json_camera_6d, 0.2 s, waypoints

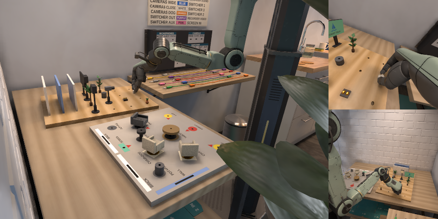R -148 -112 1115, -29 91 30, -42 -41 81, 2, tips 19 40 148, 21 69 150, 8 52 86, -13 48 76. Base. Camera 397, 5 -92 -40
{"arm": {"position": [-0.148, -0.112, 1.115], "rotation": [-0.857, -0.108, -0.503, -0.425, -0.405, 0.810], "gripper": 0.002, "thumb": [0.019, 0.040, 0.148], "index": [0.021, 0.069, 0.150], "middle": [0.008, 0.052, 0.086], "ring": [-0.013, 0.048, 0.076]}, "base": [0.000, 0.000, 0.000]}

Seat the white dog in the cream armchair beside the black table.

{"arm": {"position": [-0.146, -0.123, 1.107], "rotation": [-0.857, -0.108, -0.504, -0.425, -0.405, 0.810], "gripper": 0.000, "thumb": [0.021, 0.055, 0.144], "index": [0.023, 0.055, 0.145], "middle": [0.008, 0.052, 0.082], "ring": [-0.013, 0.048, 0.074]}, "base": [0.000, 0.000, 0.000]}
